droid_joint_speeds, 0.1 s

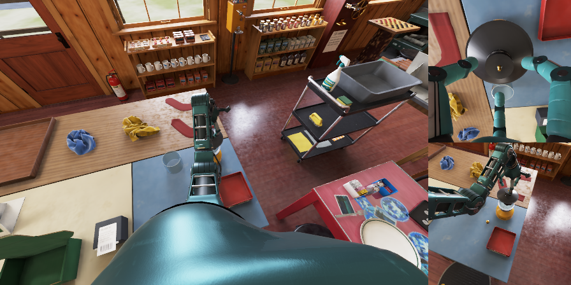R joints 14 39 83 -14 -85 -161, 604 -157 1096, 0 1 -100, -80 60 0, 75, tips 0 -45 153, 40 23 153, -40 23 153. Torso joints 825. Camera 99 -22 1710, 55 -18 -81, -31 -95 0

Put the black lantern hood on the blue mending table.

[-0.01, -0.13, -0.14, -0.01, 0.26, 0.07, 0.56, 0.000, 0.010, 0.000, -0.016, -0.004, 0.000, 0.000, 0.000, 0.000, 0.000]
